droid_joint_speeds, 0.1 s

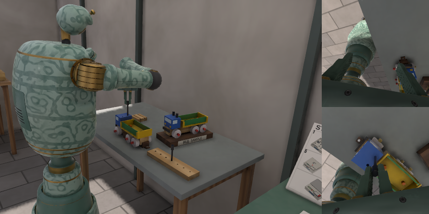R joints 86 1 -84 88 118 -116 -109, 420 66 196, 1 1 -100, 80 -60 0, 12. L joints 40 84 -34 118 142 -112 129, 330 362 223, -17 -30 -94, 87 -50 0, 90. Torso joints 356. Base. Camera -402 -1198 658, 61 73 -31, 77 -64 4

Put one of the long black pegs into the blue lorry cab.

[-0.07, 0.02, 0.02, 0.00, -0.07, 0.04, -0.05, 1.00, 0.00, 0.00, 0.00, 0.00, 0.00, 0.00, 0.00, 0.19, 0.000, 0.000, 0.000, 0.00]
